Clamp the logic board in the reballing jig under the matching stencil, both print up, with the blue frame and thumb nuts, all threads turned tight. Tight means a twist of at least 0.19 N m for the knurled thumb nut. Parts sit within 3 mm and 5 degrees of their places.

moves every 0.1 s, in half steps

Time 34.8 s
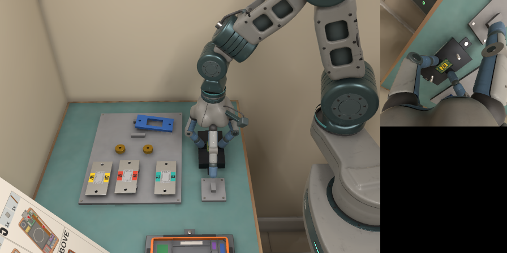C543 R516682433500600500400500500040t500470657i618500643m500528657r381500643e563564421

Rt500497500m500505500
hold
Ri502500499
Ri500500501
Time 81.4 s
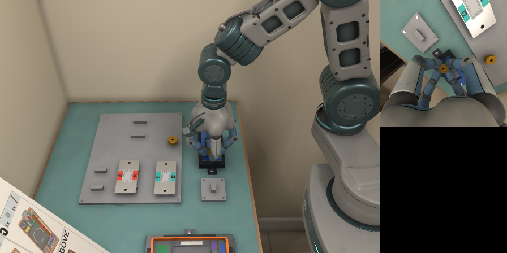C543 R516678422501600499489501599020t500481657i519500656m500520657r479500657e567562417

R501500502502616499500
R501500502500616500500
R501500502501616502500i492499497m501487494r511499496
R500500500500616500500
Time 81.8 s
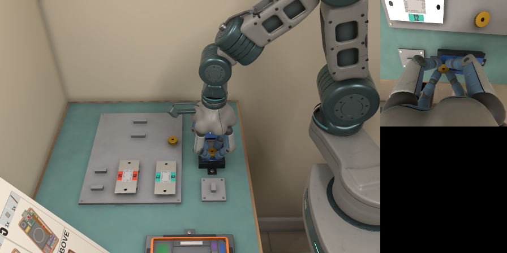C543 R516678422500600500573500568020t500481657i519500657m500520657r479500657e567562417

R500500500502616499500i492499497m501487494r511499496
R500500500500608500500i492499496m501487494r511499495e500502500
R502500499500568500500
R502500499500526500500i492499496m501486494r510499495
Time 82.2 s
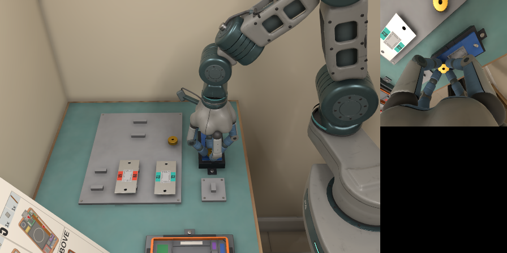C543 R516678422500600500599500514020t500481657i519500657m500520657r480500657e567562417

Rt500508496i494499497m501488495r509499496
Rt500507497i495499498m501490496r507499497
Ri495499498m501490495r506499497
Rt500503499i498499499m500495498r503499499
Rt500501500i499500500m500499500r501500500
R500500500500498500500t500498500i502500500m500502500r498500500
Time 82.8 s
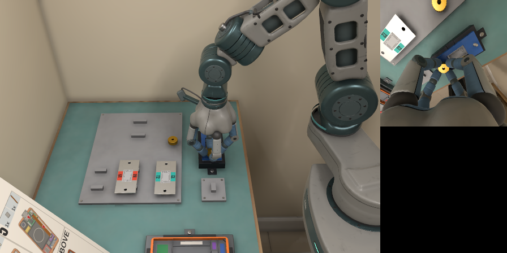C543 R516678422500600500599500513022t500480658i520500657m500521658r479500658e567561417

R500500500500496500500t500496500i504500500m500504500r496500500
R500502500500474500500t500493499i507500499m500506499r494500499
R500500500500434500500i506500500
R500500500500402500500i503500501m500503500r497500500
